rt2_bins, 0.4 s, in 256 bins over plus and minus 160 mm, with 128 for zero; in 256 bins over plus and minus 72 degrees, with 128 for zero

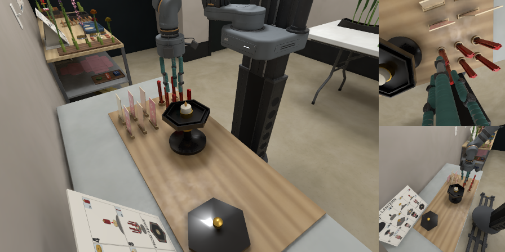R 470 40 182, 0 1 -100, 42 -91 0, 44. Base. Camera 809 722 594, -39 -67 -63, -85 53 -3

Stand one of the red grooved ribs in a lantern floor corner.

0 126 121 116 128 128 135 168 128 128 128
